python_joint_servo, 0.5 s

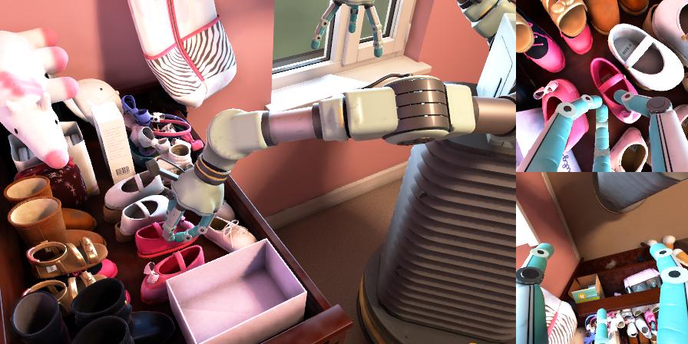R joints 124 4 -89 74 -103 127 119, 451 40 261, 0 0 -100, 0 100 0, 142, tips 0 -82 147, 71 41 147, -71 41 147. L joints -64 140 30 52 -78 54 -57, 687 544 56, 42 25 -87, 66 -74 11, 14, tips 0 28 146, 7 -4 147, -7 -4 147. Torso joints 251. Camera 391 1029 661, 21 -74 -64, -96 -28 1
right.servo_j([2.156, 0.073, -1.553, 1.300, -1.804, 2.214, 2.075])
right.gripper.move(0.142)
right.move_thumb(0.000, -0.082, 0.147)
right.move_index(0.071, 0.041, 0.147)
right.move_middle(-0.071, 0.041, 0.147)
left.servo_j([-1.118, 2.451, 0.523, 0.915, -1.358, 0.947, -1.000])
left.gripper.move(0.014)
left.move_thumb(0.000, 0.028, 0.146)
left.move_index(0.007, -0.004, 0.147)
left.move_middle(-0.007, -0.004, 0.147)
torso.move(0.251)

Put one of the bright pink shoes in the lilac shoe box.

right.servo_j([2.157, 0.073, -1.554, 1.298, -1.803, 2.215, 2.073])
left.servo_j([-1.140, 2.536, 0.287, 0.864, -1.020, 0.800, -1.079])
left.move_thumb(0.000, 0.028, 0.147)
